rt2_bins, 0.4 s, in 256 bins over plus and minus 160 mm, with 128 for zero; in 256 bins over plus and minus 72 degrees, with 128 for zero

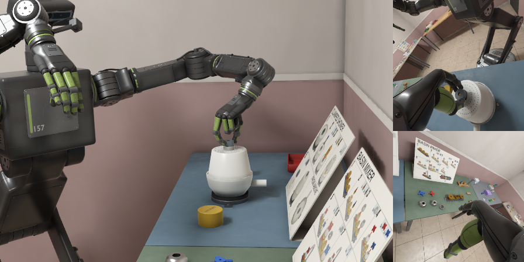R 519 -157 376, 0 0 -100, 100 0 0, 96, tips 15 -12 123, 21 106 124, 4 106 125, -13 107 122, -28 104 102. L 435 400 183, 0 1 -100, 25 97 1, 21, tips 14 -30 124, 24 -66 125, 6 -67 125, -10 -40 59, -21 -40 54. Base. Camera 1690 -723 586, -76 61 -22, 63 78 -4

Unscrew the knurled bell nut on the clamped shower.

0 128 128 128 128 128 128 0 128 128 128 128 128 128 128 128 128 128 128 128 128 128 128 127 127 128 128 128 214 238 128 136 131 128 124 130 128 125 130 127 127 126 128 127 126 128 128 128
